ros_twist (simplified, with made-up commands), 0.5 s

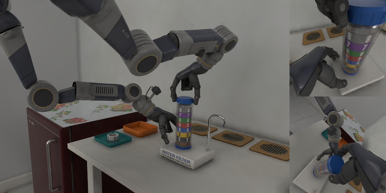R 594 -88 215, -1 0 -100, -15 99 1, 64, tips 15 7 124, 23 86 126, 7 86 126, -10 40 66, -21 39 59. L 594 -45 59, -1 -54 -84, -100 0 1, 72, tips 15 -3 124, 24 -90 125, 6 -91 125, -10 -40 66, -21 -39 60. Base. Camera -76 -592 388, 67 72 -19, 73 -68 1

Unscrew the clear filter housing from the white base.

right_twist: {linear: {x: -0.001, y: 0.002, z: 0.000}, angular: {x: -0.02, y: 0.01, z: -1.76}}
right_gripper: {position: 0.064}
right_thumb: {thumb_x: 0.000, thumb_y: 0.000, thumb_z: 0.000}
right_index: {index_x: 0.000, index_y: 0.000, index_z: 0.000}
right_middle: {middle_x: 0.000, middle_y: 0.000, middle_z: 0.000}
right_ring: {ring_x: 0.000, ring_y: 0.000, ring_z: 0.000}
right_little: {little_x: 0.000, little_y: 0.000, little_z: 0.000}
left_twist: {linear: {x: 0.000, y: 0.000, z: 0.000}, angular: {x: 0.00, y: 0.00, z: 0.00}}
left_gripper: {position: 0.072}
left_thumb: {thumb_x: 0.000, thumb_y: 0.000, thumb_z: 0.000}
left_index: {index_x: 0.000, index_y: 0.000, index_z: 0.000}
left_middle: {middle_x: 0.000, middle_y: 0.000, middle_z: 0.000}
left_ring: {ring_x: 0.000, ring_y: 0.000, ring_z: 0.000}
left_little: {little_x: 0.000, little_y: 0.000, little_z: 0.000}
cmd_vel: {linear: {x: 0.000, y: 0.000}, angular: {z: 0.000}}
